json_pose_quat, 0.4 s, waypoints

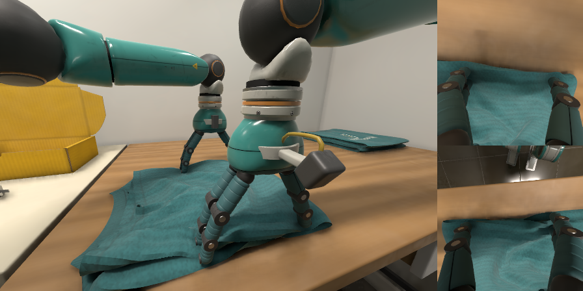R 362 -54 21, 0 1 -100, -28 96 1, 126, tips 0 -76 146, 12 74 147, -12 75 146. L 596 22 23, 0 1 -100, 37 -93 -1, 126, tips 0 75 145, 12 -74 146, -12 -74 147. Base. Head 0 15. Camera 191 0 182, 97 0 -26, 0 -100 0
{"right": {"position": [0.362, -0.054, 0.021], "rotation": [0.001, -0.142, 0.990, 0.003], "gripper": 0.126, "thumb": [0.000, -0.076, 0.146], "index": [0.012, 0.074, 0.147], "middle": [-0.012, 0.075, 0.146]}, "left": {"position": [0.596, 0.022, 0.023], "rotation": [0.004, -0.982, -0.190, 0.001], "gripper": 0.126, "thumb": [0.000, 0.075, 0.145], "index": [0.012, -0.074, 0.146], "middle": [-0.012, -0.074, 0.147]}, "base": [0.000, 0.000, 0.000], "head": [-0.001, 0.263]}

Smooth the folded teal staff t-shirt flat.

{"right": {"rotation": [-0.001, -0.142, 0.990, 0.001], "thumb": [0.000, -0.075, 0.145], "middle": [-0.012, 0.073, 0.147]}, "left": {"position": [0.596, 0.023, 0.023], "rotation": [0.005, -0.982, -0.189, 0.002], "index": [0.012, -0.074, 0.147]}}
